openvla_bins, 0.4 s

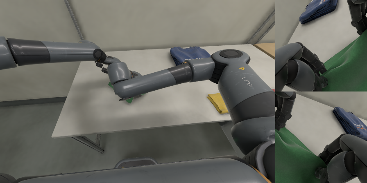R -29 -31 588, -5 57 82, 60 -64 48, 3, tips 19 43 121, 25 63 125, 6 63 126, -13 54 121. L -131 -112 652, 3 64 76, -78 49 -38, 3, tips 18 -41 122, 25 -62 126, 6 -59 126, -13 -54 122. Base. Head -5 52. Camera 1364, 0 -61 -79

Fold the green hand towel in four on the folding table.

128 125 124 127 127 127 0 128 128 128 128 128 128 128 128 128 128 128 128 128 125 124 128 128 128 0 128 128 128 128 128 128 128 128 128 128 128 128 128 128 128 128 128
